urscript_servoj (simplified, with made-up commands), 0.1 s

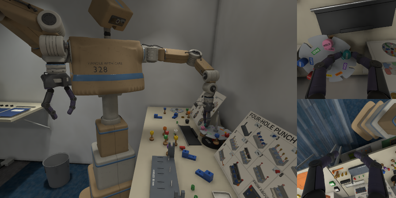R joints 130 32 -126 120 -63 22 48, 345 -249 1089, 1 0 -100, -57 82 0, 40, tips 0 -29 146, 0 28 147. L joints 89 75 -120 88 -58 0 73, 298 551 885, 1 1 -100, -86 50 -1, 27, tips 0 23 146, 0 -21 147. Torso joints 599. Base. Camera 973 -206 1291, -87 43 -26, 44 90 1
right: servoj([2.2633, 0.5607, -2.1926, 2.0968, -1.0952, 0.3772, 0.8395])
right: rq_move(174)
right: set_thumb([0.000, -0.029, 0.146])
right: set_index([0.000, 0.028, 0.147])
left: servoj([1.5501, 1.3091, -2.0944, 1.5291, -1.0102, 0.0030, 1.2676])
left: rq_move(201)
left: set_thumb([0.000, 0.023, 0.146])
left: set_index([0.000, -0.021, 0.147])
set_torso([0.599])
set_base([0.000, 0.000, 0.0000])

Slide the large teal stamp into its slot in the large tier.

right: servoj([2.2642, 0.5626, -2.1925, 2.0992, -1.0953, 0.3764, 0.8402])
right: rq_move(173)
left: servoj([1.5990, 1.3706, -2.0719, 1.7052, -1.0914, -0.0633, 1.2623])
left: rq_move(175)
left: set_thumb([0.000, 0.028, 0.146])
left: set_index([0.000, -0.028, 0.147])
set_base([0.000, 0.000, 0.0001])
